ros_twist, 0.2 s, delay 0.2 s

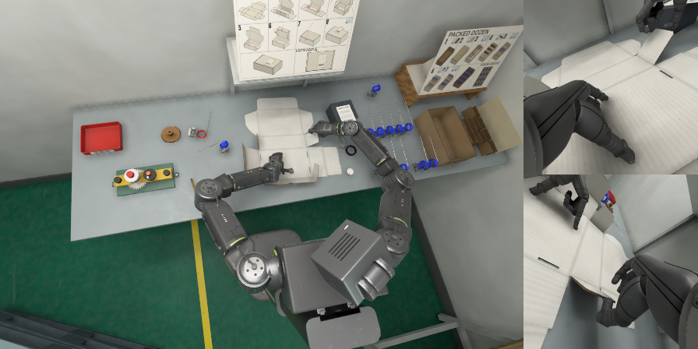R 618 -207 55, 19 10 -98, 38 91 17, 16, tips 14 20 87, 14 61 91, 5 36 63, -8 34 56, -18 33 50. L 506 -26 11, -5 -41 -91, -99 10 1, 61, tips 12 11 103, 13 -90 103, 6 -37 62, -9 -34 56, -18 -33 50. Base. Camera 142 246 1133, 27 -14 -95, -16 -98 9

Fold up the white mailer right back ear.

right_twist: {linear: {x: 0.006, y: 0.069, z: -0.012}, angular: {x: 0.00, y: 0.00, z: 0.00}}
right_gripper: {position: 0.012}
right_thumb: {thumb_x: 0.000, thumb_y: -0.011, thumb_z: 0.013}
right_index: {index_x: 0.000, index_y: 0.000, index_z: 0.000}
right_middle: {middle_x: 0.000, middle_y: 0.000, middle_z: 0.000}
right_ring: {ring_x: 0.000, ring_y: 0.000, ring_z: 0.000}
right_little: {little_x: 0.000, little_y: 0.000, little_z: 0.000}
left_twist: {linear: {x: 0.000, y: 0.002, z: 0.000}, angular: {x: 0.00, y: 0.00, z: 0.00}}
left_gripper: {position: 0.046}
left_thumb: {thumb_x: 0.000, thumb_y: 0.000, thumb_z: 0.000}
left_index: {index_x: 0.000, index_y: 0.000, index_z: 0.000}
left_middle: {middle_x: 0.000, middle_y: 0.000, middle_z: 0.000}
left_ring: {ring_x: 0.000, ring_y: 0.000, ring_z: 0.000}
left_little: {little_x: 0.000, little_y: 0.000, little_z: 0.000}
cmd_vel: {linear: {x: 0.000, y: 0.000}, angular: {z: 0.00}}
